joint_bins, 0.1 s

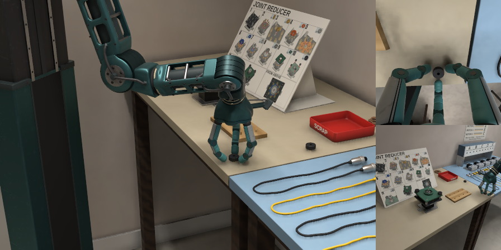R joints -7 10 91 41 -105 90, 414 113 869, 0 0 -100, 30 -95 0, 35, tips 0 -26 152, 22 13 153, -22 13 152. Torso joints 779. Base. Camera 953 -1066 1477, -46 81 -38, 88 48 -3

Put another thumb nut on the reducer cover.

128 128 127 128 128 128 61 128 128 128 128 128 128 128 128 128 128 128 128 128
